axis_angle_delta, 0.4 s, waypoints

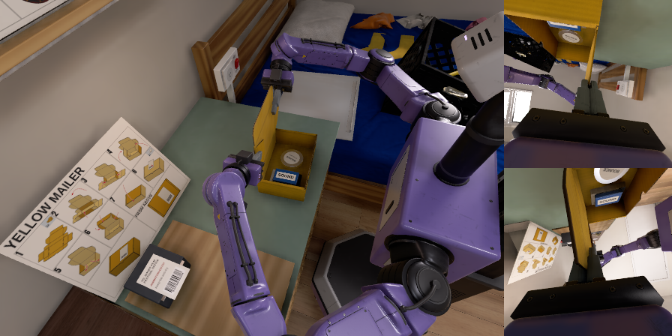R 527 -113 191, -13 87 -47, -99 -14 0, 7. L 500 60 169, 8 -88 -47, 100 8 2, 5. Base. Camera 249 468 751, 33 -50 -80, -89 -44 -10

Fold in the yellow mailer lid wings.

right position: 0.1 -1.3 1.0; rotation: 0.23 -0.97 0.04 1.0; gripper: 3.4
left position: 0.3 -0.1 0.0; rotation: 0.01 -0.68 0.74 0.4; gripper: 0.0
base: 0.0 0.0 0.0
